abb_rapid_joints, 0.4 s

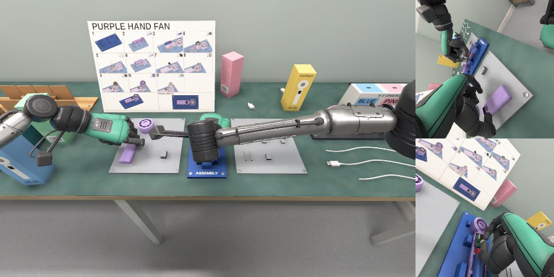R joints 94 23 -104 110 30 -88 105, 517 -2 40, 23 -4 -97, 96 -15 23, 0, tips 18 36 106, 19 54 108, 6 45 63, -10 43 56, -22 42 51. L joints 36 61 -31 102 98 -62 -84, 511 238 23, 39 -7 -92, 8 100 -4, 28, tips 16 -17 107, 16 -77 107, 6 -43 74, -10 -40 66, -21 -39 59. Torso joints 211. Base. Head 0 39. Camera 156 0 451, 66 0 -75, 0 -100 0
T_ROB_R: MoveAbsJ [94.3,23.0,-104.4,110.3,29.8,-87.9,105.4], vmax, fine, tool0;
T_ROB_R: g_MoveTo 0.0;
T_ROB_R: Set_thumb [17.6,36.3,105.9];
T_ROB_R: Set_index [19.1,53.6,107.9];
T_ROB_R: Set_middle [6.4,44.6,62.5];
T_ROB_R: Set_ring [-10.5,43.2,55.8];
T_ROB_R: Set_little [-22.0,41.7,51.0];
T_ROB_L: MoveAbsJ [36.5,61.3,-31.5,101.8,97.9,-62.3,-84.3], vmax, fine, tool0;
T_ROB_L: g_MoveTo 28.0;
T_ROB_L: Set_thumb [16.3,-17.1,106.9];
T_ROB_L: Set_index [16.2,-76.7,107.3];
T_ROB_L: Set_middle [6.5,-43.5,74.0];
T_ROB_L: Set_ring [-9.6,-39.8,65.6];
T_ROB_L: Set_little [-21.5,-39.0,59.4];
Set_torso [210.9];
Set_base [0.0,0.0,0.0];
Set_head [0.0,39.0];

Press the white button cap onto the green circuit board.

T_ROB_R: MoveAbsJ [94.2,23.0,-104.5,110.3,29.7,-87.8,105.4], vmax, fine, tool0;
T_ROB_R: Set_thumb [18.1,38.8,104.9];
T_ROB_R: Set_index [19.6,51.2,106.4];
T_ROB_R: Set_middle [6.5,44.6,62.4];
T_ROB_R: Set_ring [-10.2,42.7,55.9];
T_ROB_R: Set_little [-21.6,41.7,51.0];
T_ROB_L: Set_thumb [16.3,-17.3,106.9];
T_ROB_L: Set_index [16.3,-76.8,107.3];
T_ROB_L: Set_middle [6.5,-43.5,74.1];
T_ROB_L: Set_ring [-9.6,-39.8,65.7];
T_ROB_L: Set_little [-21.3,-39.1,59.4];
Set_base [0.0,-0.1,0.0];
